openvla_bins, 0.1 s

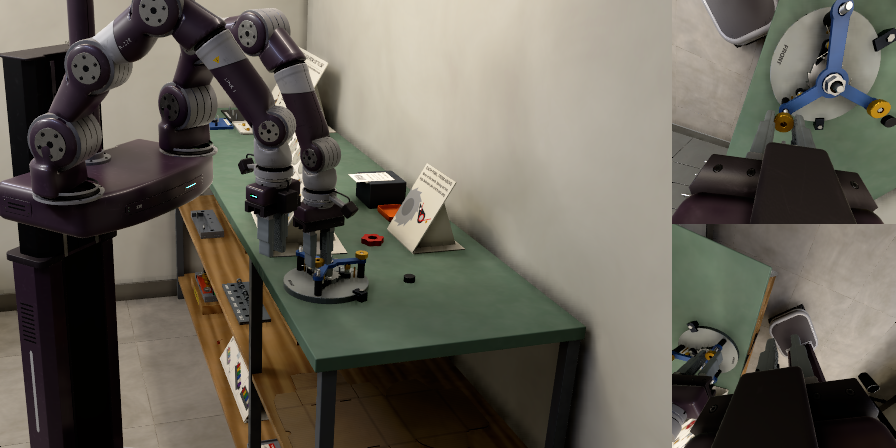R -116 41 1529, -4 94 34, -65 24 -73, 21. L -37 72 1741, -3 94 34, 84 -16 52, 27. Base. Camera 756, 4 -94 -34

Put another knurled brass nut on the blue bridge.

128 128 128 128 128 128 57 128 130 129 128 129 129 57 128 128 128
